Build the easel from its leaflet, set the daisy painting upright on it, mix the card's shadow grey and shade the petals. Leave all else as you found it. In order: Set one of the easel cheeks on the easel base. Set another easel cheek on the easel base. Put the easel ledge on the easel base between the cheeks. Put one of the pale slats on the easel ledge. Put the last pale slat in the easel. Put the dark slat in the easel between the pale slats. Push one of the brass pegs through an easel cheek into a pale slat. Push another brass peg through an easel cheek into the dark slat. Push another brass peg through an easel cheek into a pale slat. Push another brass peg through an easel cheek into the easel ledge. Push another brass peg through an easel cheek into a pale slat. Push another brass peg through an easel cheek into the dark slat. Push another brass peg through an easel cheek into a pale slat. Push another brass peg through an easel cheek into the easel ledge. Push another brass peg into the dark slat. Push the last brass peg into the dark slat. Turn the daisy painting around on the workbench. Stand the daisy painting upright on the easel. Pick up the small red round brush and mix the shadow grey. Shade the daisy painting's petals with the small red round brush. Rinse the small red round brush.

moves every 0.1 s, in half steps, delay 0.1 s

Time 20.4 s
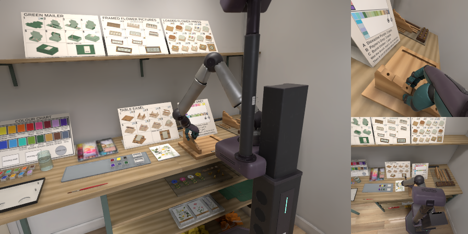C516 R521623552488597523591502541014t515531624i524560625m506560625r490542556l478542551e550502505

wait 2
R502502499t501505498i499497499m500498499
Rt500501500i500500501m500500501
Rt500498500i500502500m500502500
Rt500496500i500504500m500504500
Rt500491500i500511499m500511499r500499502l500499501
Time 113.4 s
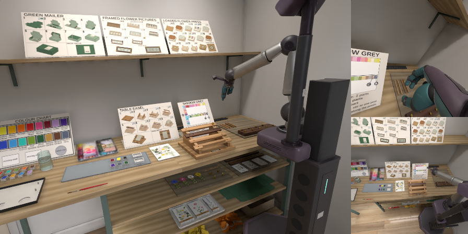C516 R589565606489596526527478594024t515527625i524566625m507566625r490540566l478539560e650486512

R619490567493490496500
R622494565493488496500
R625498562493488496500
R629498555493488496500
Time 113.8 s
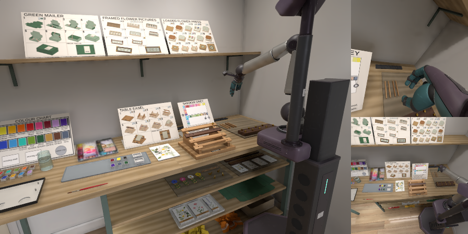C516 R606562616490597521521482596024t515527625i524566625m507566625r490540566l478539560e656485510

R630498549493490496500
R631496543493490494500
R633496537493488494500
R635498530493488494500
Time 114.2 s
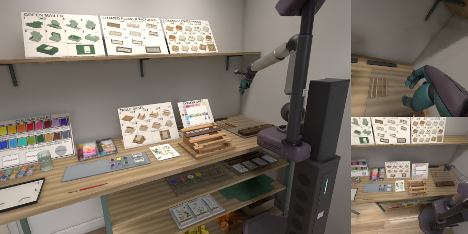C516 R630562626491599515514487598024t515527625i524566625m507566625r490540566l478539560e657485511

R636498524493488494500
R635504519493488494500
R634514517493488494500
R627536513493488494500
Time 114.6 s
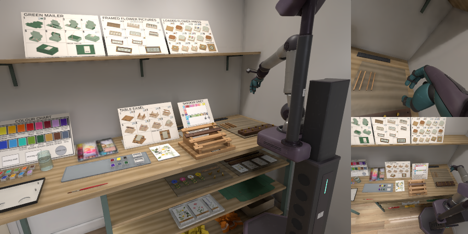C516 R654562631493599509507491599024t515527625i524566625m507566625r490540566l478539560e655485515

R614562508495490495500
R596586503495492495500
R577606497497492497500
R565616494497494497500
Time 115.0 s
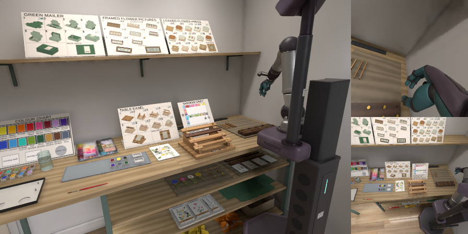C516 R674571633496600505500495600024t515527625i524566625m507566625r490540566l478539560e654487525

R560622492497494497500
R558622492497494495500
R558624490497494495500e541532582
R558622490497494495500
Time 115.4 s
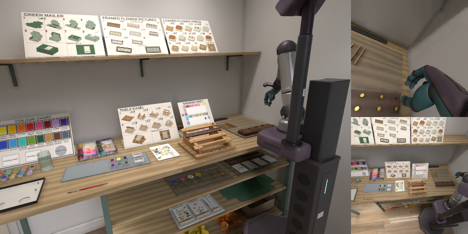C516 R685592632497600502496498600024t515527625i524566625m507566625r490540566l478539560e658490539

R558622492
R549620492499496498500
R534614494
R518590494499498498500
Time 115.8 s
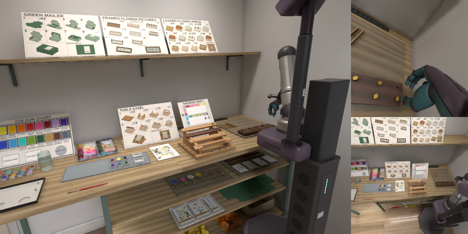C516 R694613631499600501494499600024t515527625i524566625m507566625r490540566l478539560e668497553

R507552496
hold
hold
hold
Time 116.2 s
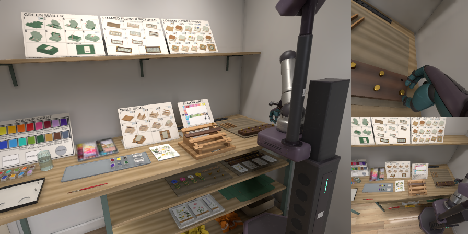C516 R697625630500600500493500600024t515527625i524566625m507566625r490540566l478539560e674502559

hold
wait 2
R496498499
hold
hold
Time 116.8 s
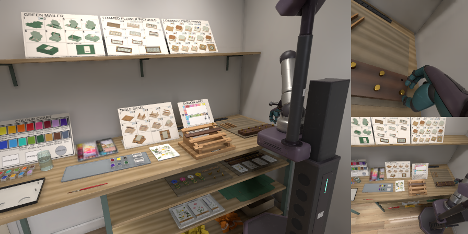C516 R697625630500600500493500600024t515527625i524566625m507566625r490540566l478539560e674502559

hold
R499510498
R499522498
R499534498
R499534498
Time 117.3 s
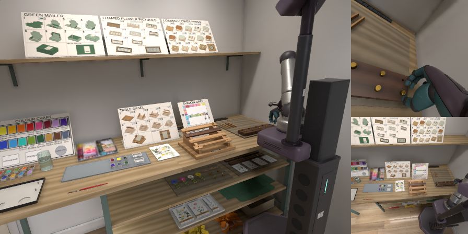C516 R696627630500600500493500600024t515527625i524566625m507566625r490540566l478539560e674503560

R499524498
hold
hold
Rt500505500i500496500m500495500
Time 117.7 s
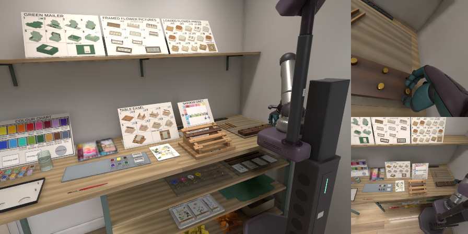C516 R696631630500600500493500600024t515527625i524566625m507566625r490540566l478539560e676506563

hold
Rt500501500i500496500m500495500
Rt500500499i500496500m500495500
Ri500496500m500495500
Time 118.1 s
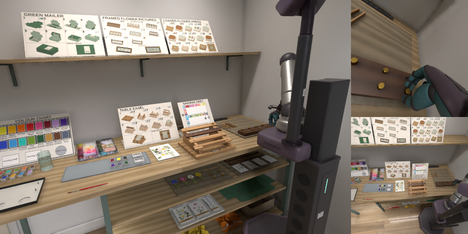C516 R696631630500600500493500600019t515529625i524563625m507562625r490540566l478539560e676506563

Ri500496500m500495500
Ri500495500m500495500
Ri500495500m500495500
Ri500495500m500500499
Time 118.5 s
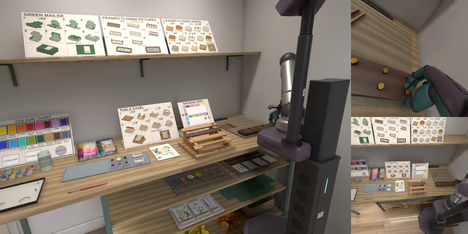C516 R696631630500600500493500600015t515528624i524558625m507557626r490540566l478539560e676506563

Ri500495500m500501499
Rt500501500i500497500m500498499
Rt500505499i499498499m499495499r500500499l501500499
Rt501510498i499497498m499493498r500500497l501500497
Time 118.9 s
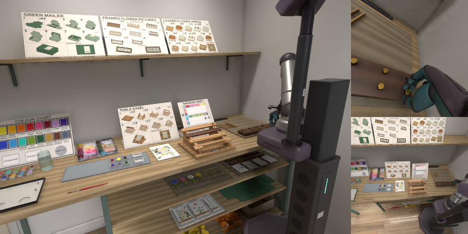C516 R696631631500600500493500600012t515528624i524554626m507556625r490540566l478539560e676506563

Rt501511497i499496497m499493497
Rr500500497
Ri499495498m500493497r500500497l501500497
R499496498
